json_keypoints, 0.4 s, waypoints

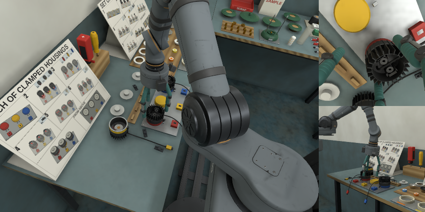R 379 -304 853, -8 11 -99, -99 -15 6, 95. Base. Camera 272 209 1521, 10 -62 -78, -96 -28 10
{"arm": {"points": [389.3, -317.4, 972.1, 436.2, -294.8, 849.6, 322.5, -312.5, 857.0]}, "base": [0.0, 0.0, 0.000]}

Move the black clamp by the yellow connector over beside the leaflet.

{"arm": {"points": [382.6, -302.3, 1022.8, 410.5, -291.8, 900.9, 337.4, -287.0, 906.7]}, "base": [0.0, -0.1, 0.000]}
